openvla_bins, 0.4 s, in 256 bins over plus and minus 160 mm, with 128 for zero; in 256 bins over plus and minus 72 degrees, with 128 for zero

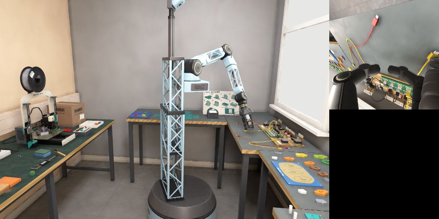R 734 153 1931, 20 94 -27, 30 20 93, 18, tips 0 -22 158, 30 121 160, 0 19 160, -30 123 158. Base. Camera 635, 0 -98 -21

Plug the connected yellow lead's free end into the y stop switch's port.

128 130 129 128 128 128 30 128 128 128 128 129 127 128 128 128 128 128 128 128 128 128
